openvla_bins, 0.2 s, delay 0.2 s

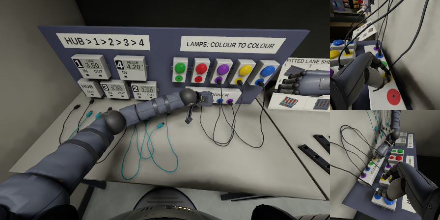R 455 -74 427, 6 -10 99, -100 -5 5, 18, tips 15 24 124, 15 70 125, 6 43 74, -10 40 66, -22 39 59. L 214 -45 642, 10 -9 99, -99 -9 9, 6, tips 17 -31 124, 16 -59 126, 7 -45 63, -10 -43 56, -22 -42 51. Base. Head 0 48. Camera 1331, 0 -67 -74

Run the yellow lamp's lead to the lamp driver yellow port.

128 128 128 128 128 128 46 128 128 128 128 128 128 128 128 128 128 128 128 128 128 128 128 128 128 128 128 128 36 128 130 128 128 125 128 128 128 130 128 129 130 128 129 130 128 128 128 128 128
